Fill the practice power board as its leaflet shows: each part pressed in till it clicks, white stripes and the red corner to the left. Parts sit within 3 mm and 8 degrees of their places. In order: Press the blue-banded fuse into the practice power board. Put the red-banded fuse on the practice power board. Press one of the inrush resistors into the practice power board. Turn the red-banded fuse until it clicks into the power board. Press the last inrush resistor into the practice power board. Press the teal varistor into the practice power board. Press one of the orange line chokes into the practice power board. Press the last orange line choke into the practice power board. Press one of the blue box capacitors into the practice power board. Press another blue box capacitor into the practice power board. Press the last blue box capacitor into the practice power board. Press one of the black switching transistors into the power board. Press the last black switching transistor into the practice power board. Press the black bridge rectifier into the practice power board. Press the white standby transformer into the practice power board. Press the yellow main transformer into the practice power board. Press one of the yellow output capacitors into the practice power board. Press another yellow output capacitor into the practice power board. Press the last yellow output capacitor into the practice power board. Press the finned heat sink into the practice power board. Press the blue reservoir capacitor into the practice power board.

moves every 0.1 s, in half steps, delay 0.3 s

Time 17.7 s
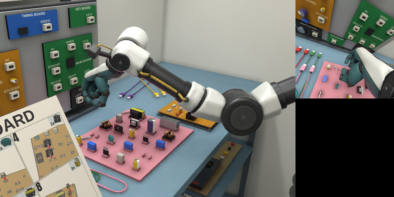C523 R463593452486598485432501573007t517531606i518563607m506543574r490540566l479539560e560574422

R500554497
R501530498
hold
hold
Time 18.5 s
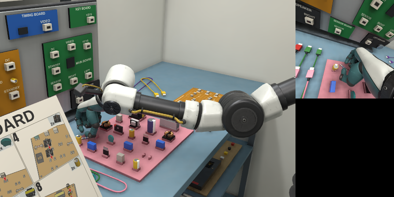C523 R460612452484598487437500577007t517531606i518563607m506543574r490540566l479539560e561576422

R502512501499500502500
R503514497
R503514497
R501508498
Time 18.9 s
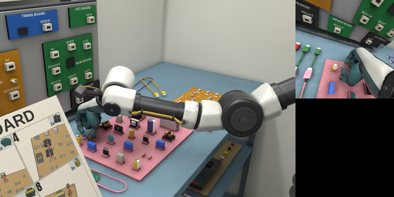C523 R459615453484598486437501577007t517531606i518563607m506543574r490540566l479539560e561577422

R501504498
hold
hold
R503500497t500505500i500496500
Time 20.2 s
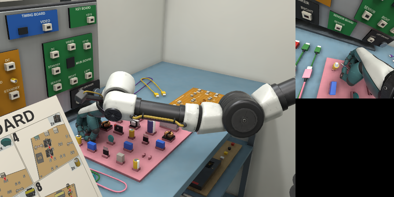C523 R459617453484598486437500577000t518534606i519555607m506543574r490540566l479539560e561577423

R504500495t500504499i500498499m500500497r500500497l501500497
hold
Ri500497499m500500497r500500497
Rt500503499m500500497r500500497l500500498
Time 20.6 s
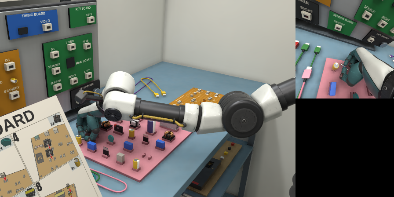C523 R459617453484598486437500577000t518535605i519553607m506543573r490540565l479539559e561577423

Rm500500497l500500498
Rm500500497r500500497l500500498
Ri500497499m500500497r500501498l500501498
Rm500500497r500501498
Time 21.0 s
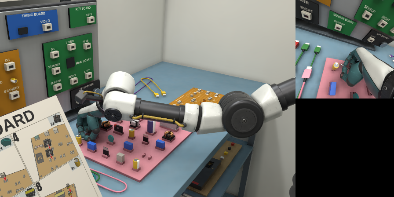C523 R459617453484598486437500577000t518536605i519553607m506544569r490540561l479539555e561577423

R503498497
R503496497t500503500m500501498r500501499l500501498
R503492497
R503486497r499501499
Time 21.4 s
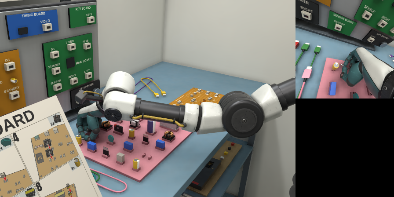C523 R459617453484598486437500577000t518536605i519553607m507544566r490540559l478540553e561577423

R501482498t500501500i500498500m500500501r499501500l500500501
R501476498i500498499r500500501
R501476498m500499502r500500502l501499502
R503482497t500502499i500497498m500500502
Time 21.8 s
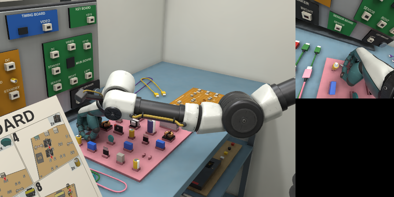C523 R459616453484598486437501577000t518536606i519553608m507545565r490541558l478541552e561577422

hold
hold
hold
R507470504
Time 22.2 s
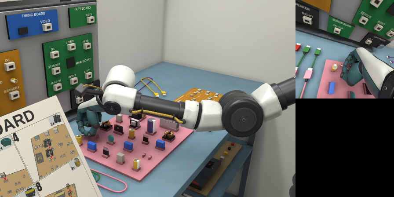C523 R459613453484598486437501577000t518536606i519552608m507544567r490541560l479540554e561576422

R519444511500498500500
R545430528500496500500
R570440544500492500500
R587454558500490500500
R593472563500490500500
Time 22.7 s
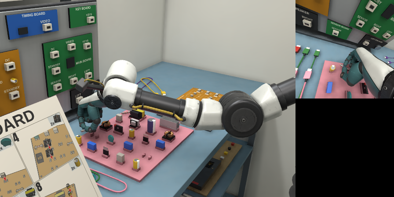C523 R462606455484598486436500577000t518536606i519552608m507544567r490541560l479540554e562579423

R597486564500490500500t501503499
R597494564500490500500i501496498
R599496566500490500500t501504498m500500499r500500499l500501499
R601498567500490500500t500504498m500500498r500501498
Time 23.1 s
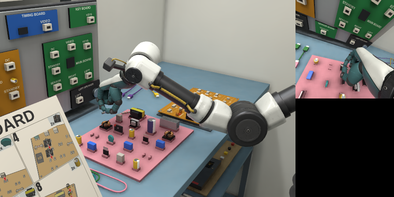C523 R479599466484598485432500573000t518536606i519552608m507544567r490541560l479540554e572590431

R601496567500488500500
R599496566500488500500m500500498l500500499
R595496565500490500500r500500499
R592498562500492500500
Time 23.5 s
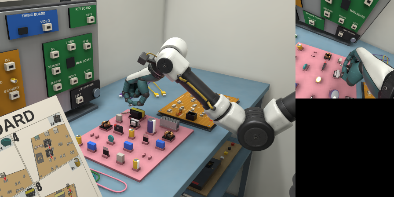C523 R499599480484597484427499568000t518536606i519552608m507544566r490542559l478541553e587600448

R582496554500492500500
R570496544498492499500
R540496524t500503499
R515496507i500497498m500500501r500500501
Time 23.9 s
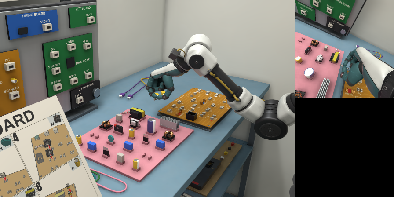C523 R518599493485597484422499563000t518536606i519552608m507544565r490542558l478541552e611599472

Rt500502499m500500502l501500501
R500496497r500500502l501500502
Rm500500502
Rl500499501
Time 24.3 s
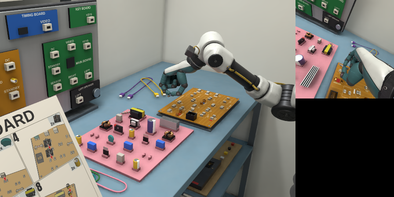C523 R525599498486597482420500560000t518536606i519552608m507544565r490542558l478541552e620594480

hold
R501496498
hold
R501496498
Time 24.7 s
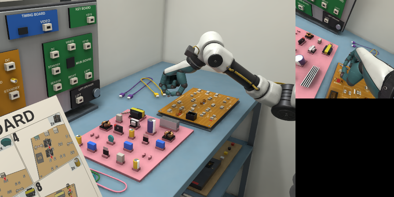C523 R525599498486597482420500560000t518536606i519552608m507544567r490542560l479540554e620594481

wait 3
R501498498
Re507492498
Re506488492
Re508486488
Re507486485
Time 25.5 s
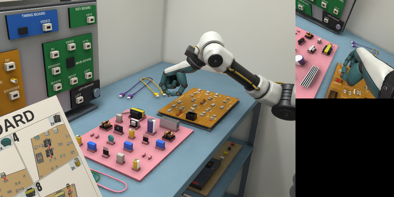C523 R525599498486597482420500561000t518536606i519552608m507544567r490542560l478540554e620593481

Re507484482
Re508480481
Re510478479
Re511474478
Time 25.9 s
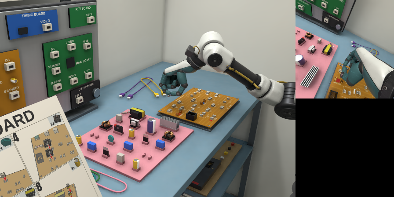C523 R525599498486597482420500561000t518536606i519552608m507544567r490542560l478540554e621591477

R503500497e509472477
Re509470477
Re509470477
Re510468479
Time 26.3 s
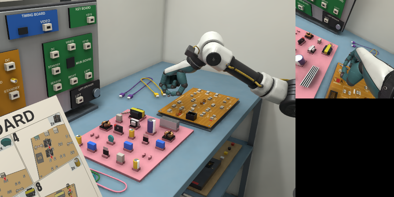C523 R525599498486597482420500560000t518536606i519552608m507544567r490542560l478540554e622586473

Re508468481
Re507468482
Re507466482
R500496497502500501500e506464484
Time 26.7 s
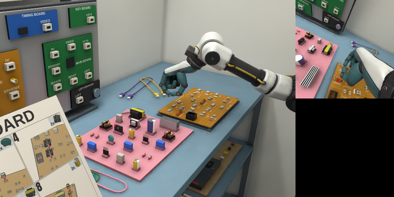C523 R525599498486597482420500560000t518536606i519552608m507544567r490542560l478540554e624580468

Re504462483
Re504462483
Re504460485
Re503462487
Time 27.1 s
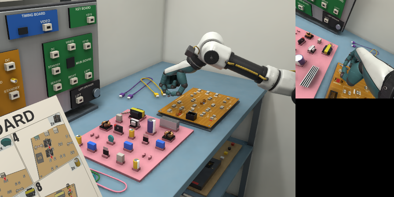C523 R525599498486597482420499560000t518536606i519552608m507544567r490542560l478540554e624573464

R501496498e501468490
Re501474493
Re501480496
hold
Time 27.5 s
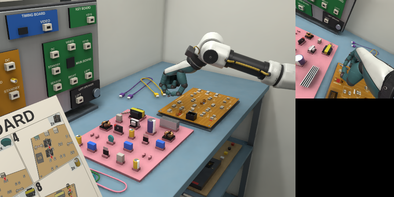C523 R525599498486597482420499560000t518536606i519552608m507544567r490542560l478540554e625565460

Re500490500
hold
R501492498
hold
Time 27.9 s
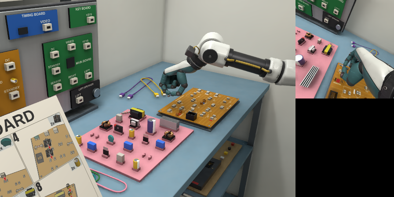C523 R525599498486597482420499560000t518536606i519552608m507544567r490542560l478540554e625563459

hold
hold
R529494519500496500500
R560494541498492499500
R587494558500490500500
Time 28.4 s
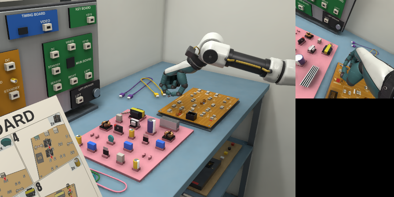C523 R525599498486597483420499560000t518536606i519552608m507544567r490542560l478540554e625562459

R592494562499490502500
R596494563499490502500
R591494559499492502500
R579496552500492500500
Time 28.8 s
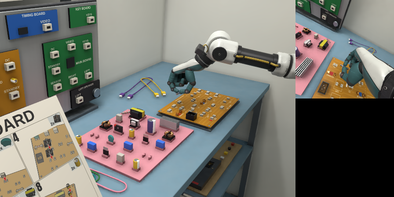C523 R537599507487597482417499556000t518536606i519552608m507544567r490542560l478540554e642555473

R563498543500492500500
R535498524
R513498509
hold
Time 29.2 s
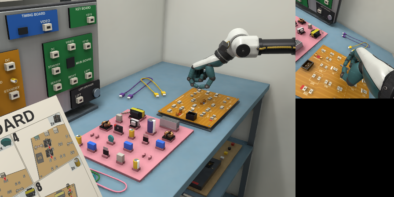C523 R555599518487597481414499551000t518536606i519552608m507544567r490542560l478540554e658537488

hold
hold
hold
R500498497
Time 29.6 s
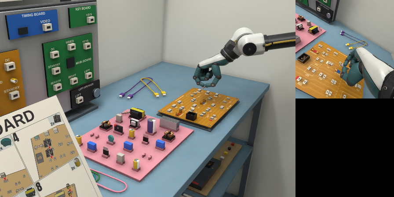C523 R558599521487597480413499550000t518536606i519552608m507544567r490542560l478540554e659534489

R498498496
hold
hold
hold
R500510497
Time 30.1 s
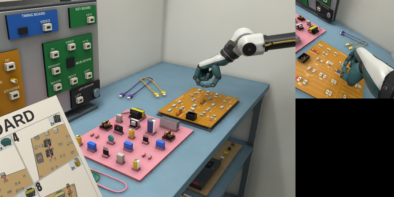C523 R558599521488597480413499550000t518536606i519552608m507544567r490542560l478540554e659535489

R498524496
R500538497
R498540499
R500538497
R500530497
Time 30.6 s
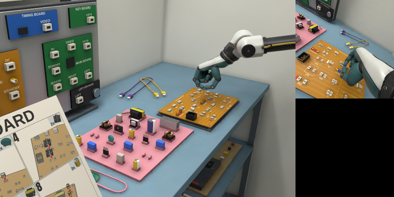C523 R558604520488597480413499550000t518536606i519552608m507544567r490542560l478540554e657540486

R500516497
hold
hold
hold
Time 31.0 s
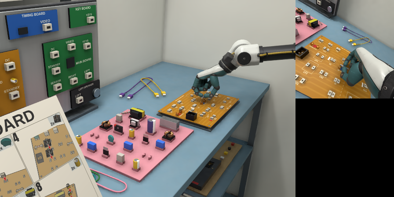C523 R558611520488597480413499550000t518536606i519552608m507544567r490542560l478540554e655545482

R501500498499502502500
R500502500496504502500
R498504499496504502500
R498502499
R500502497
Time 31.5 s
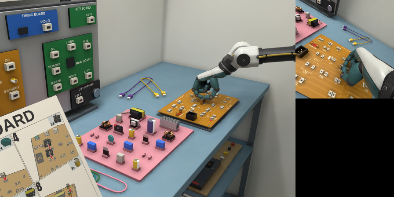C523 R558611520487597480414499551000t518536606i519552608m507544567r490542560l478540554e655545482

R500500497
R500500497
hold
hold
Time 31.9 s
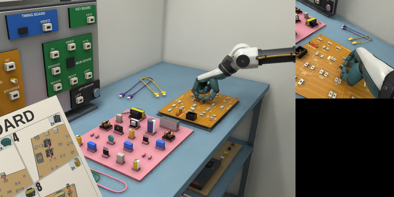C523 R558613520486597478414499552000t518536606i519552608m507544567r490542560l478540554e654546481

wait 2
R501500498
R501504498
R500506497
R500508497
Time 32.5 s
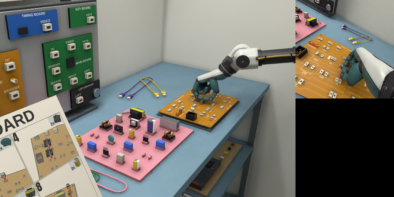C523 R558613520486597478414499552000t518536606i519552608m507544567r490542560l478540554e654546481

hold
Rt500502500
R500500497i500496498
R500498497t501503500i501496498m500500499r500500499l500501499
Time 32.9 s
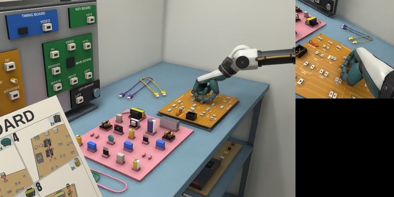C523 R558614521486597479414499552000t518536605i519552607m507544567r490542560l478540554e654547480

R500498497
Rm500500498r500500498
R500498497l500500499
Rt500503499
hold
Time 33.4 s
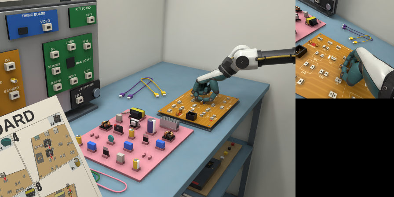C523 R558613521486597478414499552000t518536606i519552608m507544565r490542558l478541553e654547481

Rt500502500i500498499
Rt501500500i500499500
Rt500498500i500502500
Rt500497500i500503500
hold
Rt500499500
Rt500502500i500503500m500500503r500500502l500500502
R500494497i499503500m500500506r500498503l500500503
R500492497t499502500r500499506l500499503
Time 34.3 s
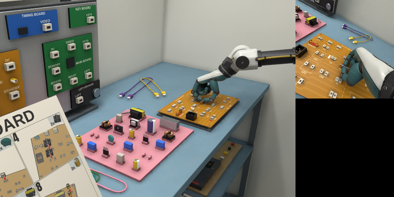C523 R558614521486597478414499552001t518534606i519555608m507544565r490542558l478541553e654547481

R500490497m500500505r500499505
R498488499l500500502
R500488500r500500502l501500502
R501490498
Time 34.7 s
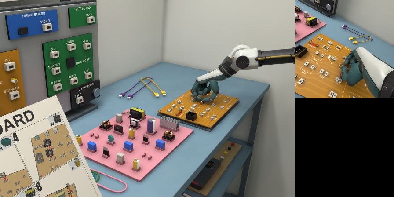C523 R558613520486597478414499552000t518536606i518558608m507544571r490540563l478540556e654546481

R500494497m499500501
Rl500500501
Rm500500501r500500501
Rm500500501l500500501
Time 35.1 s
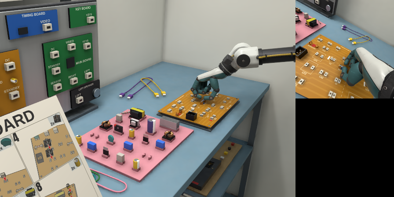C523 R558611521486597478414499552000t517536606i518558608m506544573r490540565l479540558e655545482

Rt500504500i501495500l501499502
R504498495
R507500495
R507502495t500503501i500496500
R503504497
R500510497t500501500
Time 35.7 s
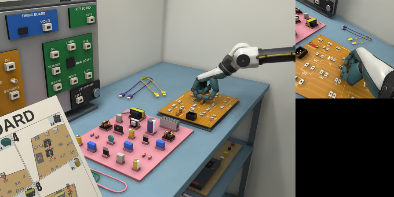C523 R558612520486597478414499552000t517539606i519554608m506544574r490540566l479539560e655545482

R500518497t501502498i501497498m500500499r500500499l500500499
R500516497m500500498r500500498l500500498
Rt500505497i500497499m500500497r500500497
R503510497t500506497i500497500m500500497r500500497l500500498
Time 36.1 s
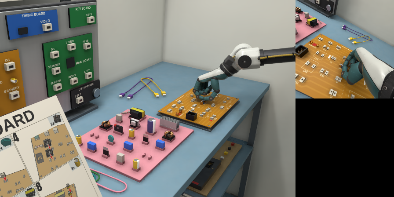C523 R559613520486597479414499552000t517539607i519552607m506544574r490540566l479539560e655546481

hold
R503502497t501507497i501496500m500500497r500500497l500501498
R503494497
R500488497t501508496i501495499m500500497l501501498
